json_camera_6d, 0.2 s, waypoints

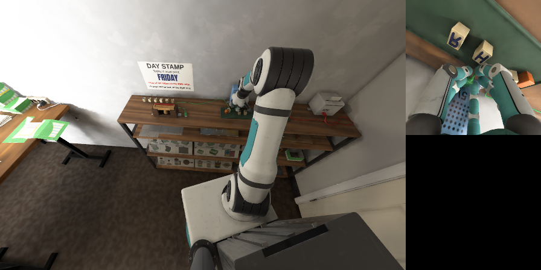R 235 -205 935, 5 20 98, -91 -39 13, 20, tips 0 -17 147, 16 -5 147, 10 14 147, -11 17 148, -19 -7 148. Base. Camera 683, 0 -57 -82
{"arm": {"position": [0.235, -0.205, 0.935], "rotation": [-0.410, 0.897, -0.167, -0.911, -0.393, 0.128], "gripper": 0.020, "thumb": [0.000, -0.017, 0.147], "index": [0.016, -0.005, 0.147], "middle": [0.010, 0.014, 0.147], "ring": [-0.011, 0.017, 0.148], "little": [-0.019, -0.007, 0.148]}, "base": [0.000, 0.000, 0.000]}

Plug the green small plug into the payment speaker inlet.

{"arm": {"position": [0.235, -0.202, 0.935], "rotation": [-0.416, 0.895, -0.161, -0.908, -0.398, 0.132], "gripper": 0.039, "thumb": [0.000, -0.028, 0.147], "index": [0.031, -0.010, 0.145], "middle": [0.017, 0.023, 0.147], "ring": [-0.024, 0.009, 0.141], "little": [-0.023, 0.007, 0.140]}, "base": [0.000, 0.000, 0.000]}
